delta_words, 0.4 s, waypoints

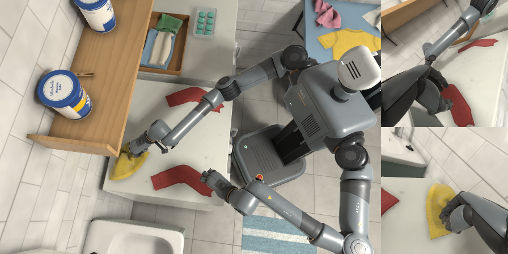R -241 1214 297, -9 100 -4, -94 -9 -34, 0, tips 17 52 118, 24 56 124, 6 54 123, -13 51 121. L 94 1100 155, -14 98 12, 72 19 -66, 29, tips 17 -24 124, 26 -70 124, 6 -70 124, -15 -70 121. Base. Camera 2095, 0 94 33, 100 0 0

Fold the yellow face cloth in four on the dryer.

R up 9 tipaway 0 open 6t500480505i501506500m500509501r499507500 L right 0 tipaway 0 open 1t500500500i500500500m500500500r500501500 B500500500
